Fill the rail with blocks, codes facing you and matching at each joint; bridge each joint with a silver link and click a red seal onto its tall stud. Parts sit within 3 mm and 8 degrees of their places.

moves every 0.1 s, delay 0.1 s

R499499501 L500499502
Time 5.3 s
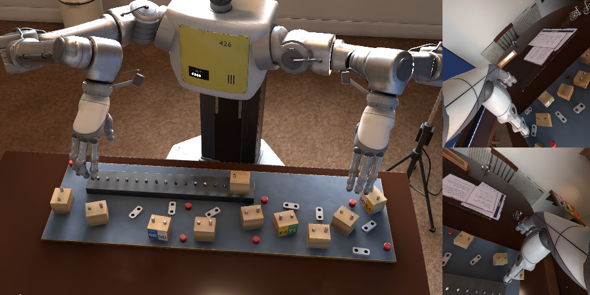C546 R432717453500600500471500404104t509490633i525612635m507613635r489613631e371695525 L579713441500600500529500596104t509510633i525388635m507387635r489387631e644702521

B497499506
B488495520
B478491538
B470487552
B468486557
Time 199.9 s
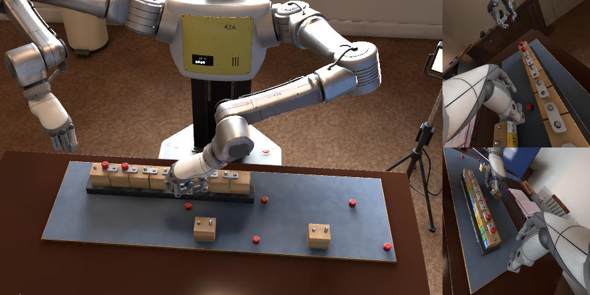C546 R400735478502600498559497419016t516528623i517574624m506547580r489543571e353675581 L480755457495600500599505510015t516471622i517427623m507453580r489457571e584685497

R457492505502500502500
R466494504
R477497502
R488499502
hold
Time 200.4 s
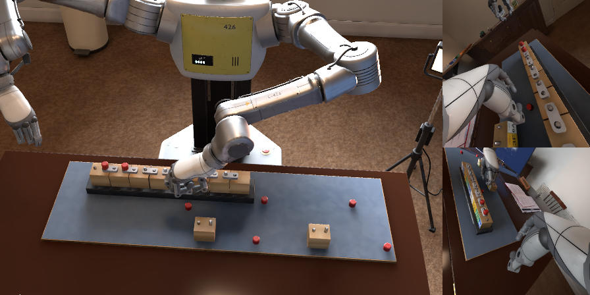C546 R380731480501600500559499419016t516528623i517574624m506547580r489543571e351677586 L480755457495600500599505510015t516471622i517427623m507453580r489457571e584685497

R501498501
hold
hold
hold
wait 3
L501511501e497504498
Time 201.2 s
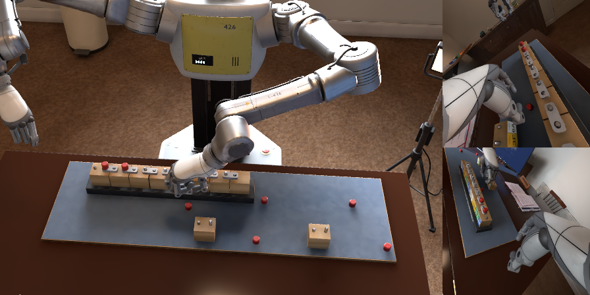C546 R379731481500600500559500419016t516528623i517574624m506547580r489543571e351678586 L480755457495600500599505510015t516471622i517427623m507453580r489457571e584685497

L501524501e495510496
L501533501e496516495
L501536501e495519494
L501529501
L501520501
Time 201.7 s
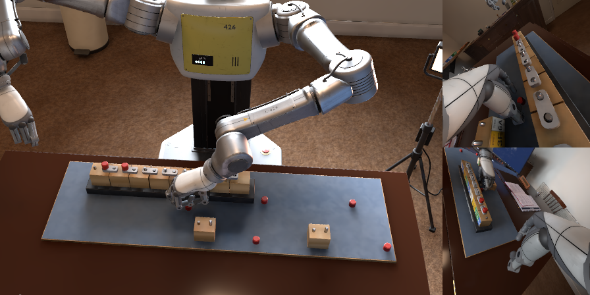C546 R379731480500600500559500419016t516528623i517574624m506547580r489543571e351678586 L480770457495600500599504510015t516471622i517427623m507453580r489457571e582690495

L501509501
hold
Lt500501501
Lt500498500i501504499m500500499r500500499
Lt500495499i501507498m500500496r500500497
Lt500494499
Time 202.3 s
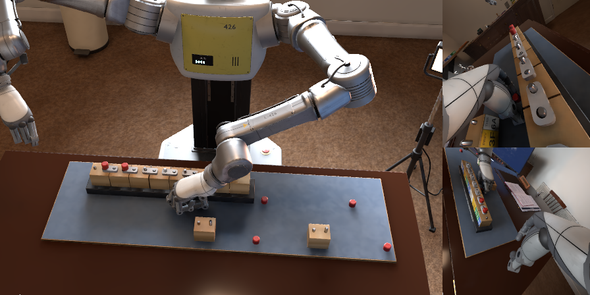C546 R379731481500600500559500419016t516528623i517574624m506547580r489543571e351678586 L480774457495600500599505510015t516471621i518427623m507453580r489457571e582693494

L500500502t500494500m500500496r500500497
L500500502500499500500t500496500i500503500m500500497r500500497
Lt500497500m500500497r500500497
Lt500497500i500503500m500500497r500500497
Lt500496500m500500497r500499497
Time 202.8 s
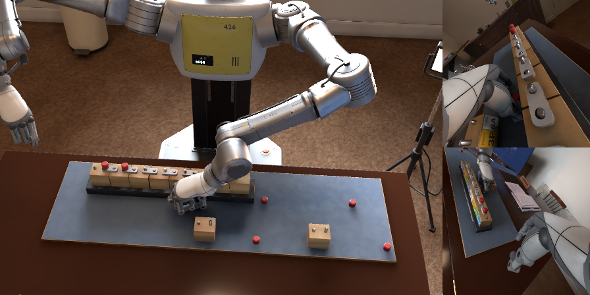C546 R379731481500600500559500419016t516528623i517574624m506547580r489543571e351678586 L480774457496600500599504511006t517466621i519434622m507453574r489457566e581692494

Lt500496500i501503499m500500497r500499497
Lm500500497r500499497
Lt500496499i500503499m500499497r500499498
Lt500496499
Lt500496499m500499499r500498499
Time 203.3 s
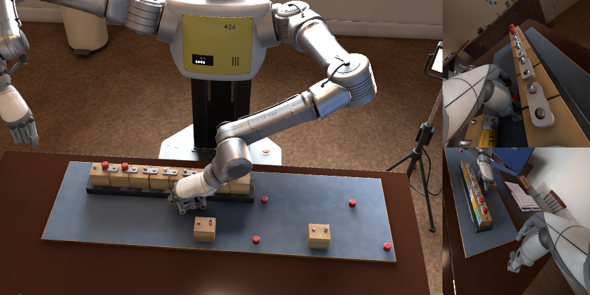C546 R379731481500600500559500419016t516528623i517574624m506547580r489543571e351678586 L480774457496600500599504511006t517465621i519435622m507453569r489455561e581692494

Lm500499499
Lt500496500
Lt500496500
Lt500496500
Lt500496499i501504499
Lt500496499
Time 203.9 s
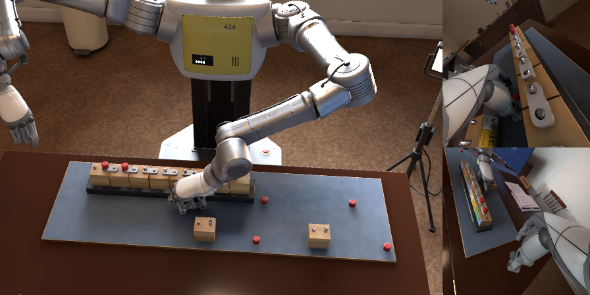C546 R379731481500600500559500419016t516528623i517574624m506547580r489543571e351678586 L480774457496600500599504511006t517465621i519435622m507451567r489453560e581692494

hold
hold
L501496501
L501492501
L500487500
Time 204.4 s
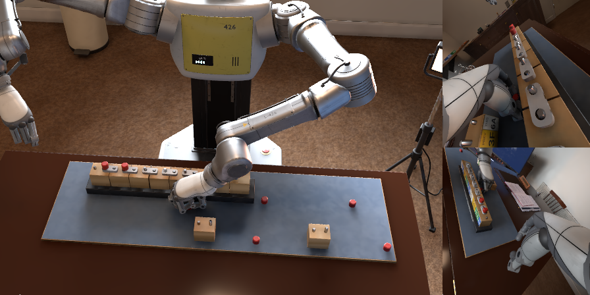C546 R379731480500600500559500419016t516528623i517574624m506547580r489543571e351678586 L480773457496600500599504511006t517465621i519435623m507451567r489453560e581692494

R502498501 L500483501
L498477503499498500500
L495473505500495500500e495478504
L487470509500490500500e488468506
L480472513500486500500e481462508
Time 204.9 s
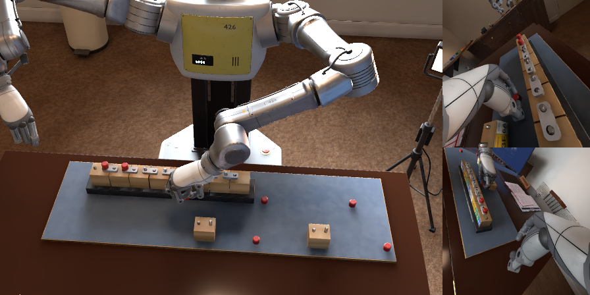C546 R379731480500600500559500419016t516528623i517574624m506547580r489543571e351677586 L478762458496600500599504516006t517465621i519435623m507451567r489453560e582685496

L477476515500484500500e478466508
L477481516500484501500e481480504
L477485516500483501500
L477488516500483501500
R501499501 L477489516500483501500
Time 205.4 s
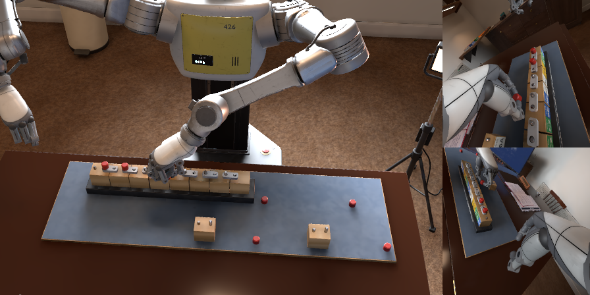C546 R379731480500600500559500419016t516528623i517574624m506547580r489543571e351677586 L465751466496600498589504545006t517465621i519435623m507451567r489453560e572671499

L477490515500483500500
L477493515500484500500
L479496514500485500500
L485501511500489501500
L491505507499493501500
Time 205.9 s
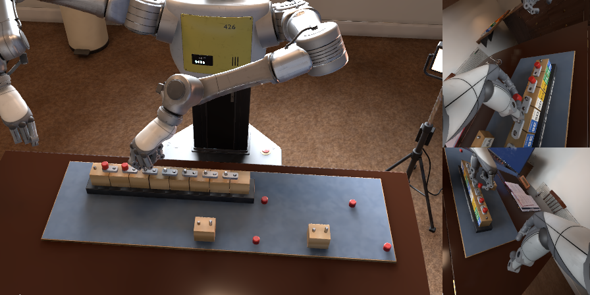C546 R379731481500600500559500419016t516528623i517574624m506547580r489543571e351678586 L453748473497600497573504569006t517465621i519435623m507451567r489453560e561672497

L497504504
L500501502500499500500
hold
hold
L500501501
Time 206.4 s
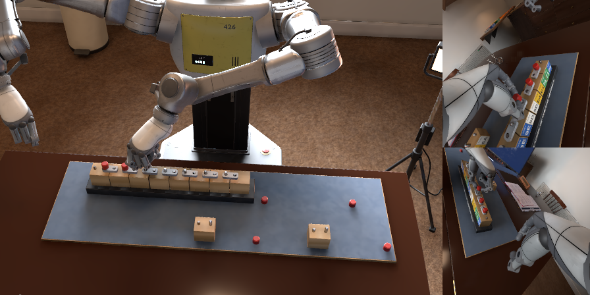C546 R379731480500600500559500419016t516528623i517574624m506547580r489543571e351678586 L452750475496600497569505572006t517465621i519435623m507451567r489453560e557673496

L500504500
L501507500e496503499
L502508501e497505498
L502508501
L501507501
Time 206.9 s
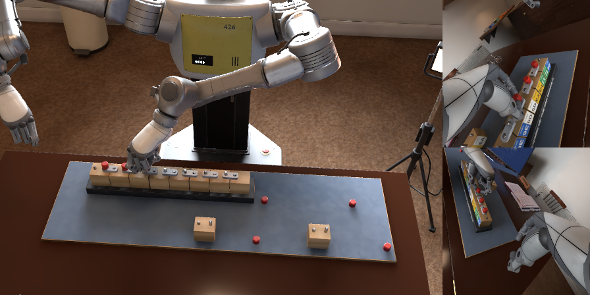C546 R379731480500600500559500419016t516528623i517574624m506547580r489543571e351678586 L451753474497600497570505572006t517465621i519435623m507451567r489453560e557675496

L501504501
hold
L501500501
hold
Lt501497500i500503499
Lt500499500i500501500
L501499501t500501500i500499500
hold
L501499500t500501500i500499500
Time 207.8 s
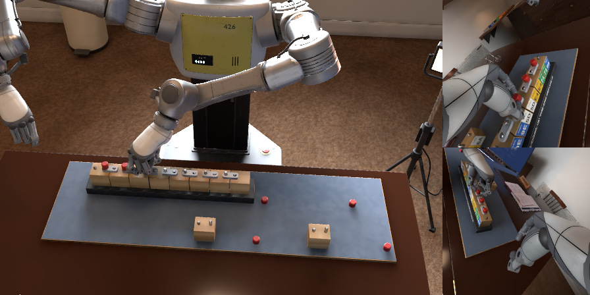C546 R379731481500600500559500419016t516528623i517574624m506547580r489543571e351677586 L451755474496600497570505572007t517466621i519434623m507451567r489453560e557676495

Lt500501500i500499500
Lt500503500i500497500
L501497501t500504500i500496500
L502494501i499496500m500501504r500502503
L506483499500498500500i499497501m500502508r500503507
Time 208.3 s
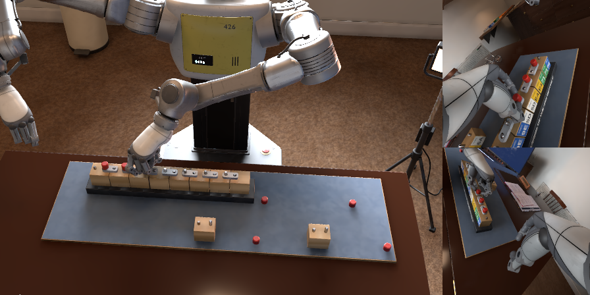C546 R379731480500600500559500419016t516528623i517574624m506547580r489543571e351677586 L451754474496600497570505572012t517469621i519430623m507451567r489453560e557676495

L512472494500496500500t500501501i499498501m500501509r500503507
L525472486500493500500t500501501m500501507r500501506e519479510
L537479480500491500500m500500505r500500504e527485509
L544490476500489500500i500499500r500500503e531494506
L547498474500487500500r500500502e530500504
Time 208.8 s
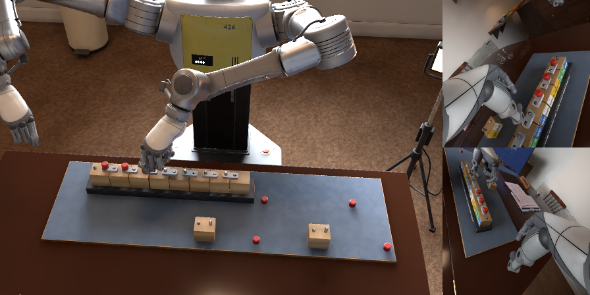C546 R379731481500600500559500419016t516528623i517574624m506547580r489543571e351678586 L464743467496600496561505579014t516471622i518428624m507454579r489457570e565668499

L546504474500487500500e528504503
L546507475500488499500m500500501e527506503
L545509475500488499500e525508503
L545510475500488500500e524509503
L545512475500488500500
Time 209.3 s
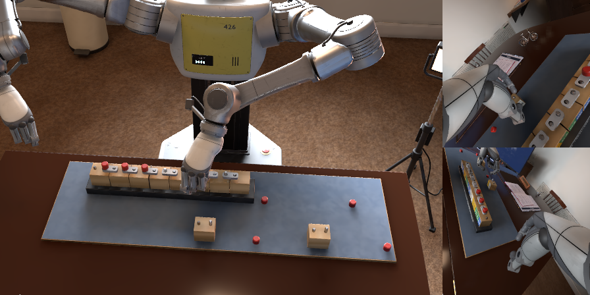C546 R379731481500600500559500419016t516528623i517574624m506547580r489543571e351678586 L488746453498600496541505591015t516471622i518427624m507453580r489457571e582670501

L545512475500488499500
L545513475499488499500
L544512475499488500500e517510503
L544511476500488500500
L541507477500488500500
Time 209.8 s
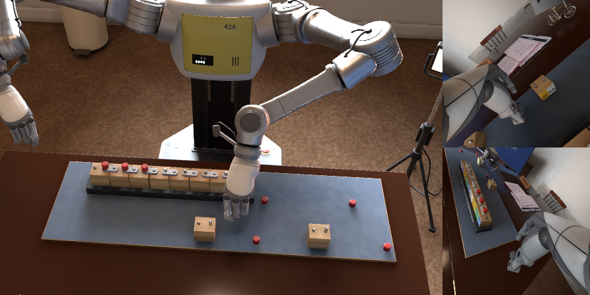C546 R379731480500600500559500419016t516528623i517574624m506547580r489543571e351677586 L512753439498600496520505598015t516471622i518427624m507453580r489457571e594676504

L534504482500491499500
L524501487499494499500
L512500494499497500500
hold
L501499501
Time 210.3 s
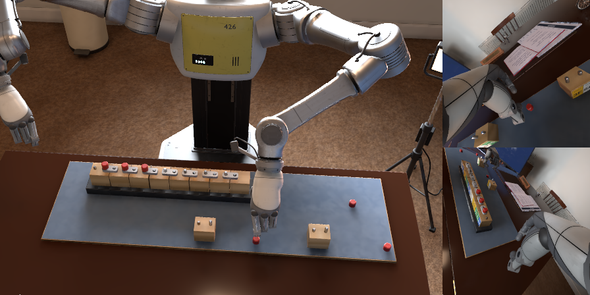C546 R379731480500600500559500419016t516528623i517574624m506547580r489543571e351677586 L525755431499600495507505600015t516471622i518427624m507453580r489457571e600678505

L501499501
L501501501
L501511501e496505496
L501523501
L501533501500499500500
L501536501
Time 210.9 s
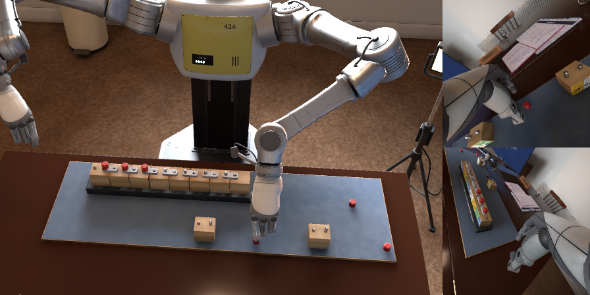C546 R379731481500600500559500419016t516528623i517574624m506547580r489543571e351677586 L525762431500600495507505600015t516471622i518427624m507453580r489457571e600681504

L500530501
L501520501
L501509501
Le497499499
hold
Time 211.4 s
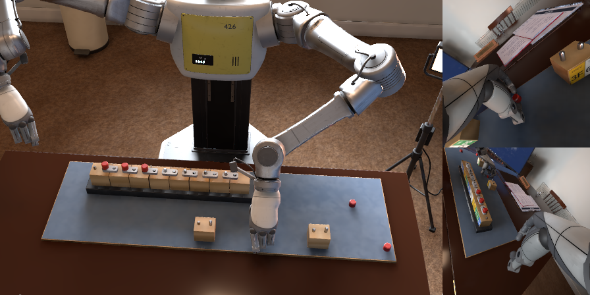C546 R379731481500600500559500419016t516528623i517574624m506547580r489543571e351677586 L525773431500600495507505600014t516470622i518427624m507453580r489457571e599690501

Lt500501501
Lt500499501i500502500
Lt500496501i500505500
hold
Lt501495500i501505500
Lt501495500i501505500
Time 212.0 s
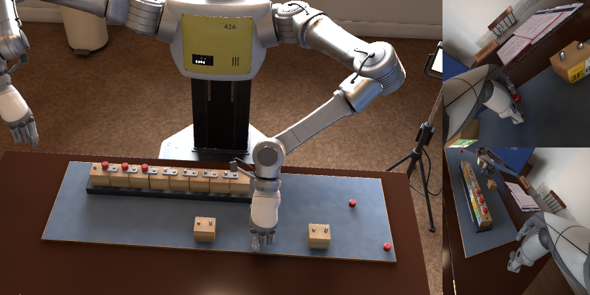C546 R379731481500600500559500419016t516528623i517574624m506547580r489543571e351678586 L525773432500600495507505600012t516470622i518431624m507453580r489457571e599689501

Lt501495500i501505500
Lt501495500i500505500
Lt500499500i500501500
Lt500497499i500503498m500500499
Lt500495498i501506497m500500497r500500497
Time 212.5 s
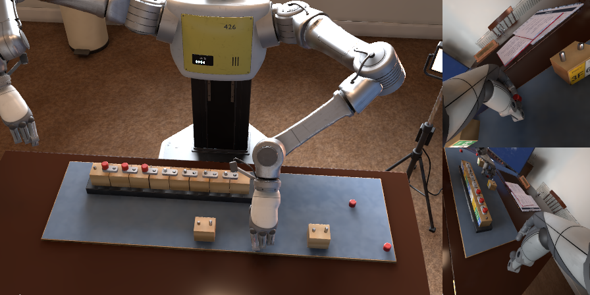C546 R379731481500600500559500419016t516528623i517574624m506547580r489543571e351678586 L525773431499600495507505600006t517466622i519435624m507453580r489457571e599689501

L501497501t500495498m500500496
L501493501t500495499r500500497
L500487501t500495499m500500497r500500497
L499484502t500495499m500500497r500500497
L492482507m500500497r500500497
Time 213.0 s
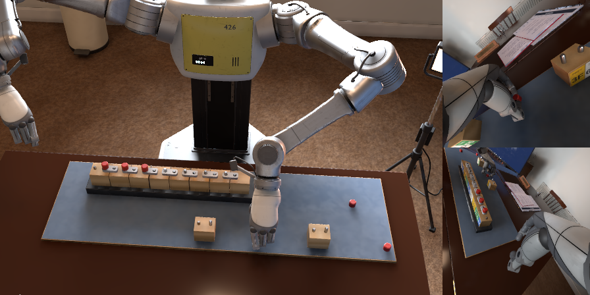C546 R379731480500600500559500419016t516528623i517574624m506547580r489543571e351678586 L525771431500600495507505600005t517466622i519436623m507453576r489456567e599688502

L484480513m500500497r500499497
L473479520
L465481527t500495498m500500497r500499497e478485495
L461482529e473484494
L460483530t500495498m500499497r500499498e471486494
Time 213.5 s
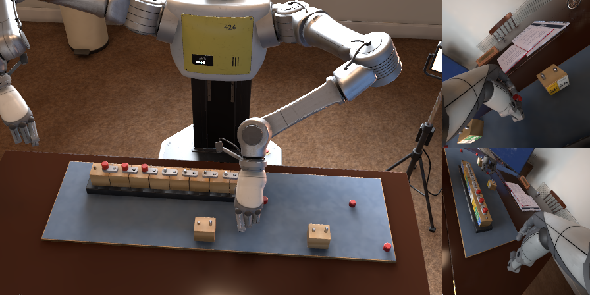C546 R379731480500600500559500419016t516528623i517574624m506547580r489543571e351678586 L513761439499600495507505600005t517465622i519436623m507453572r489455563e594681501

L460485530e469488494
L461486530e467489494
L460486530t500495499m500499499r499499499e465489495
L460487530e463489496
L459488530e462490497
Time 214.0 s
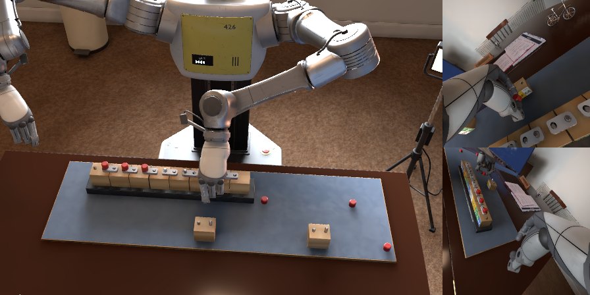C546 R379731480500600500559500419016t516528623i517574624m506547580r489543571e351678586 L492753455500600495507505600006t517465621i519436623m507452569r489454561e577673499

L460488530e461491499
L461491529e461493500
L464493527e462494501
L473498521
L483504514
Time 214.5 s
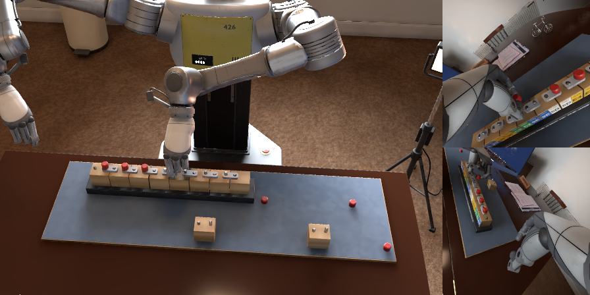C546 R379731480500600500559500419016t516528623i517574624m506547580r489543571e351678586 L470748470500600495507505600006t517465622i519436623m507452568r488454560e557668499

L492504507
hold
hold
hold
L501501500
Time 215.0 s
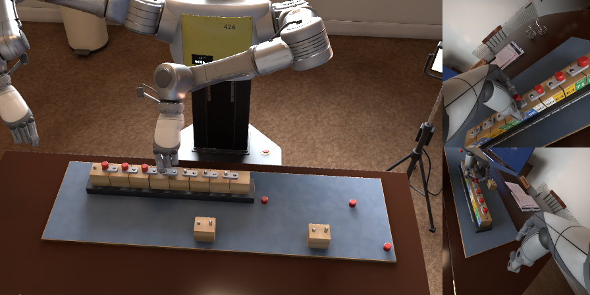C546 R379731480500600500559500419016t516528623i517574624m506547580r489543571e351677586 L465750474500600495507505600006t517465622i519436623m507452568r488454560e552669498

L501504500
L502506500
L502507501
L501508501t500495499
L501507501t500495499
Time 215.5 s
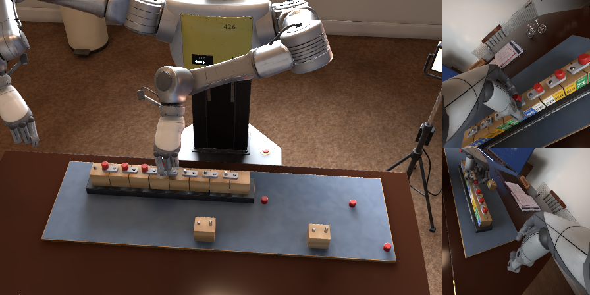C546 R379731480500600500559500419016t516528623i517574624m506547580r489543571e351677586 L465752474500600495507505600006t517465622i519436623m507452568r488454560e552671498

L501504501t500495499
Lt500495498
Lt500495498
Lt500495499
Lt500495499
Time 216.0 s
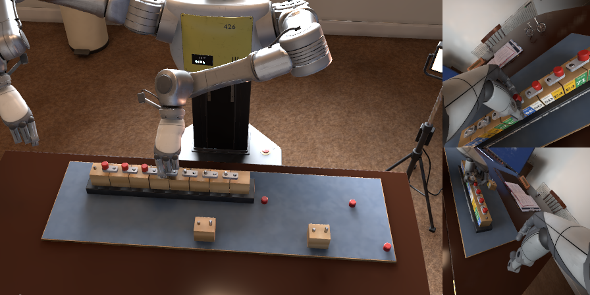C546 R379731481500600500559500419016t516528623i517574624m506547580r489543571e351677586 L465754474500600495507505600006t517465621i519436623m507452568r488454560e551672497

Lt500495499
Lt500498499i501502499
L501499501t500500499i500501500
Lt500501500i500499500
hold
Lt500501500i500499500
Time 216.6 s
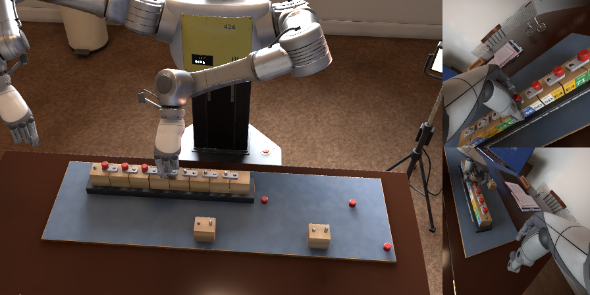C546 R379731480500600500559500419016t516528623i517574624m506547580r489543571e351677586 L465754474500600495507505600008t517467621i519435623m507452568r488454560e551672497

Lt500501500i500499500
L501498501t499505500i499495500
L501497501
L504488500t499503500i499495500m500501503r500501503
L510474499m500501507r500501506e510484507
L523469497t500500501i500498500m500502508e524478510
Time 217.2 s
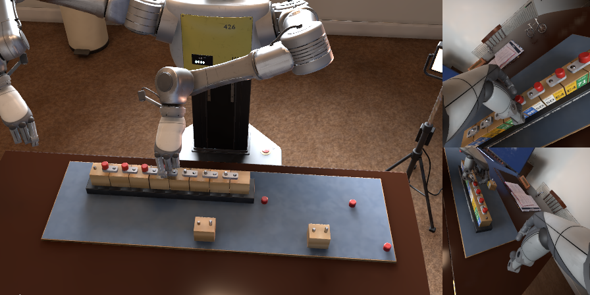C546 R379731480500600500559500419016t516528623i517574624m506547580r489543571e351678586 L466751474500600495507505600015t516471621i518429623m507452570r488454562e552671498

L540476495m500501508r501501506
L552488493m500500505r501501505
L556500492m500499503r501502504
L556508492m500499502r500501503e551508507
L555513492e550511509
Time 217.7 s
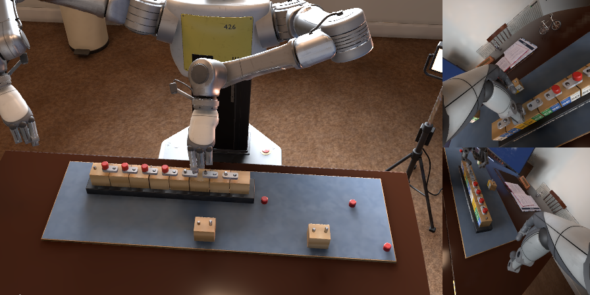C546 R379731480500600500559500419016t516528623i517574624m506547580r489543571e351678586 L489744470499600495507505600015t516471622i518427623m507453579r489456570e575665502

L555515492e549514511
L555517493e548516513
L554517493e547516516
L553515493e544516519
L546511493e538514519
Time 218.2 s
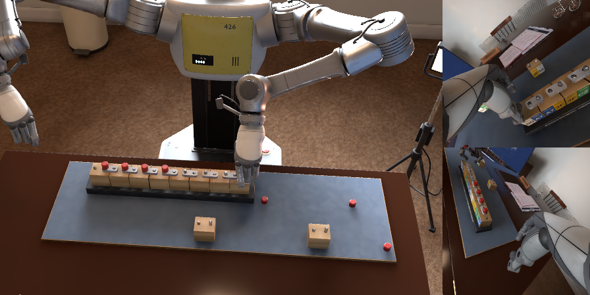C546 R379731480500600500559500419016t516528623i517574624m506547580r489543571e351677586 L519753465499600495507505600015t516471622i518427623m507453580r489457571e602672509

L536506495e528508517
L523502497
L510500499
hold
hold
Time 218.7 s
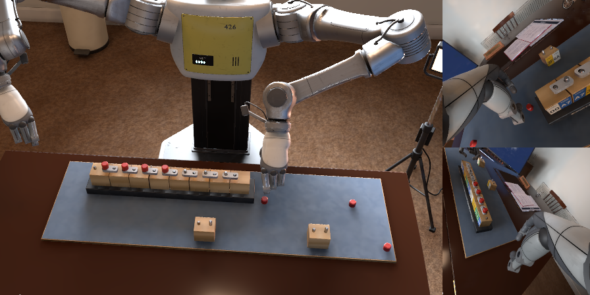C546 R379731481500600500559500419016t516528623i517574624m506547580r489543571e351678586 L532755463499600495507505600015t516471622i518427623m507453580r489457571e615676517

L501499501
L501501501
L501511501
L501523501
L501533501
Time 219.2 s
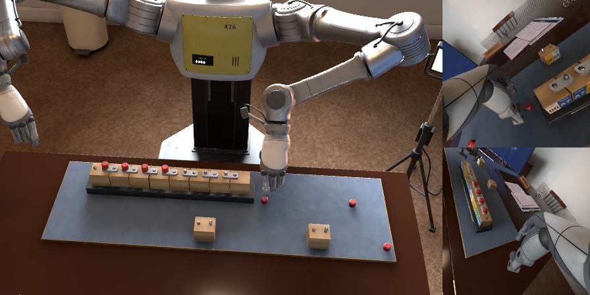C546 R379731481500600500559500419016t516528623i517574624m506547580r489543571e351678586 L532759463500600495507505600015t516471622i518427623m507453580r489457571e615678516

L501536501e496523488
L500530501
L501520501
L501509501
hold
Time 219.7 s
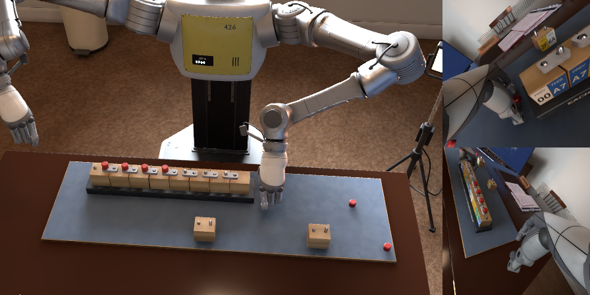C546 R379731480500600500559500419016t516528623i517574624m506547580r489543571e351678586 L532773463500600495507505600015t516471622i518427623m507453580r489457571e614688511

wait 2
Lt500497500i500503500
Lt500496500i500505500
hold
Lt501496500i501505500
Lt501496500i501505500
